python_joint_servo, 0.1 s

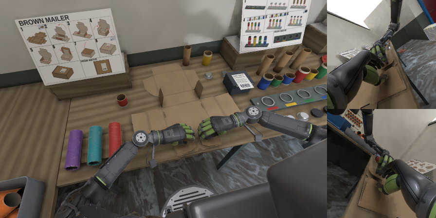R joints 32 53 -58 107 133 -44 -87, 346 -59 37, -2 64 -77, -1 77 64, 23, tips 15 29 124, 21 68 125, 4 68 125, -12 69 122, -27 71 109. L joints 28 46 -54 108 122 -41 -78, 348 19 37, 1 -65 -76, -1 76 -65, 25, tips 15 -28 124, 21 -68 125, 4 -68 125, -12 -68 122, -28 -70 109. Torso joints 382. Base. Camera 82 173 686, 58 -10 -81, -21 -98 -3
right.servo_j([0.553, 0.923, -1.013, 1.868, 2.321, -0.768, -1.517])
right.gripper.move(0.023)
right.move_thumb(0.015, 0.029, 0.124)
right.move_index(0.021, 0.068, 0.125)
right.move_middle(0.004, 0.068, 0.125)
right.move_ring(-0.012, 0.069, 0.122)
right.move_little(-0.027, 0.071, 0.109)
left.servo_j([0.483, 0.805, -0.935, 1.891, 2.122, -0.720, -1.363])
left.gripper.move(0.025)
left.move_thumb(0.015, -0.028, 0.124)
left.move_index(0.021, -0.068, 0.125)
left.move_middle(0.004, -0.068, 0.125)
left.move_ring(-0.012, -0.068, 0.122)
left.move_little(-0.028, -0.070, 0.109)
torso.move(0.382)
base.move(0.000, 0.000, 0.000)

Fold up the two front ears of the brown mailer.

right.servo_j([0.590, 0.949, -1.024, 1.907, 2.294, -0.756, -1.457])
right.gripper.move(0.043)
right.move_thumb(0.015, 0.013, 0.124)
right.move_index(0.021, 0.078, 0.125)
right.move_middle(0.004, 0.078, 0.125)
right.move_ring(-0.012, 0.078, 0.122)
right.move_little(-0.027, 0.081, 0.109)
left.servo_j([0.509, 0.820, -0.949, 1.910, 2.095, -0.713, -1.315])
left.gripper.move(0.050)
left.move_thumb(0.013, -0.002, 0.125)
left.move_index(0.021, -0.069, 0.125)
left.move_little(-0.027, -0.070, 0.109)
